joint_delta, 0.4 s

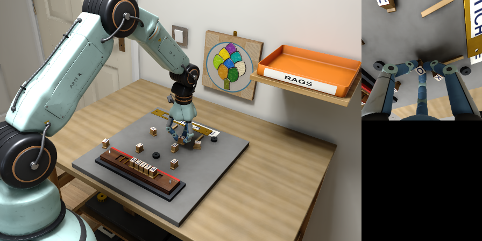R joints 28 36 94 5 43 44, 460 -254 62, 0 -1 -100, 26 -97 1, 16, tips 0 -18 146, 10 6 144, -15 11 146. Torso joints 272. Base. Camera -491 -450 739, 83 18 -53, 23 -97 4

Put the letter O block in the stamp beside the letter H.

R495416579500505363485t500507497i498499499m505491497 B500500500
